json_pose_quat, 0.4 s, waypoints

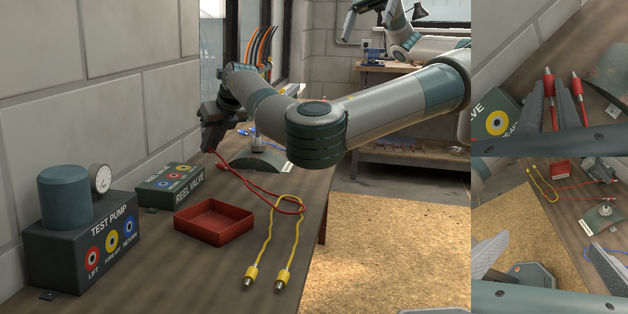R 455 -4 389, -15 71 -68, 94 -11 -33, 128. L 679 440 83, 57 -18 -80, -30 -96 0, 17. Camera -134 1295 438, 61 -73 -31, -76 -64 1
{"right": {"position": [0.455, -0.004, 0.389], "rotation": [0.360, -0.726, -0.560, -0.171], "gripper": 0.128}, "left": {"position": [0.679, 0.440, 0.083], "rotation": [0.048, 0.939, -0.141, 0.311], "gripper": 0.017}}

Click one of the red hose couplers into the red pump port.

{"right": {"rotation": [0.360, -0.726, -0.560, -0.172]}, "left": {"position": [0.644, 0.495, 0.156], "rotation": [0.004, 0.951, -0.101, 0.293], "gripper": 0.000}}
